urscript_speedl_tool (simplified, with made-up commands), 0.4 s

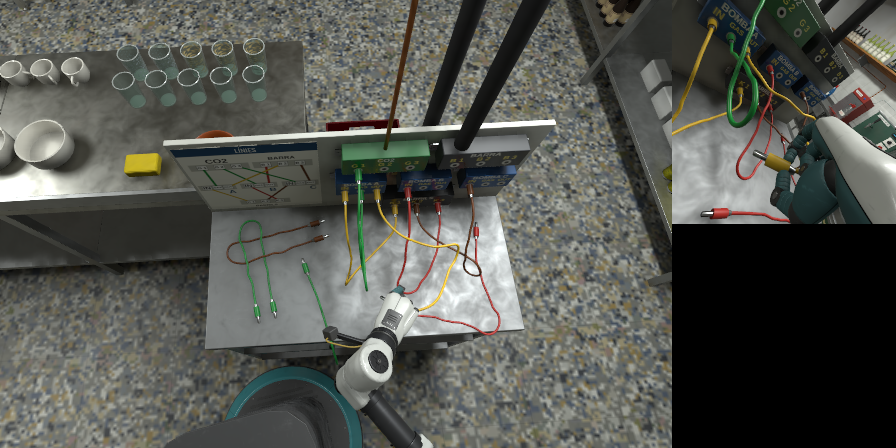R 137 983 169, 26 93 24, 40 -33 86, 1, tips 18 37 105, 18 61 107, 6 45 62, -10 42 56, -22 42 51. Base. Camera 2003, -1 93 36, 100 1 0

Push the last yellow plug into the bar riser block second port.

speedl(in_tool([-0.129, 0.204, -0.154, -0.55, -0.59, 0.61]), a=5)
rq_move(255)
set_thumb([0.000, 0.000, 0.000])
set_index([0.000, 0.000, 0.000])
set_middle([0.000, 0.000, 0.000])
set_ring([0.000, 0.000, 0.000])
set_little([0.000, 0.000, 0.000])
set_base([0.000, 0.000, 0.000])
